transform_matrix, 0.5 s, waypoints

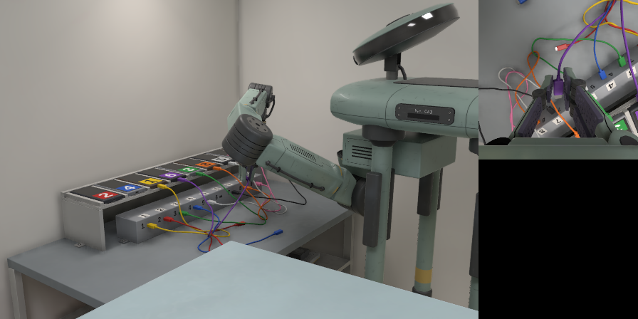R 601 36 145, 9 15 -98, 50 85 17, 16. Base. Camera -457 1178 570, 67 -70 -23, -73 -69 -2
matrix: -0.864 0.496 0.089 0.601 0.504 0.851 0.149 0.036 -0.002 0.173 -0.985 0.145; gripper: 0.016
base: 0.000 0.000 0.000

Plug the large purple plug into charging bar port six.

matrix: -0.975 0.216 0.057 0.648 0.224 0.952 0.210 0.024 -0.009 0.218 -0.976 0.147; gripper: 0.009
